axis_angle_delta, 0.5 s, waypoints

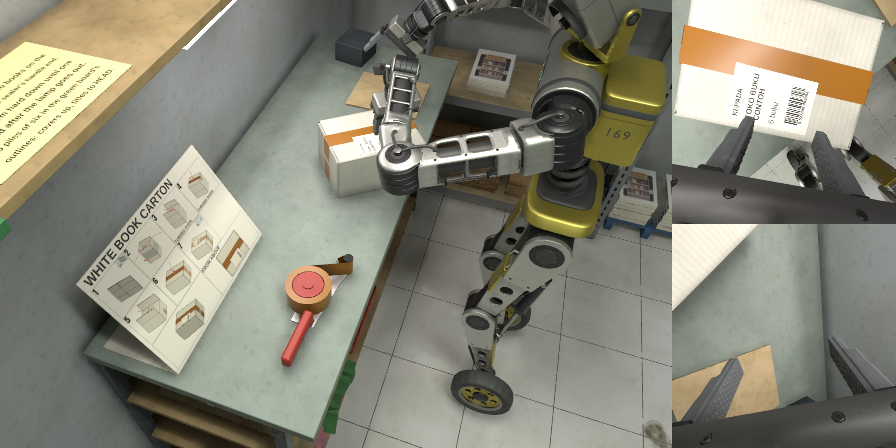R 543 -210 239, 63 12 -76, 75 14 65, 90. L 432 32 204, 17 -20 -96, -76 -65 0, 61. Base. Camera 130 1109 1082, 26 -61 -75, -92 -39 0

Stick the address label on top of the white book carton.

right position: 0.0 0.0 0.0
left position: -1.6 10.5 5.3; rotation: 0.25 0.14 -0.96 0.5; gripper: 9.0
base: 0.0 0.0 0.0
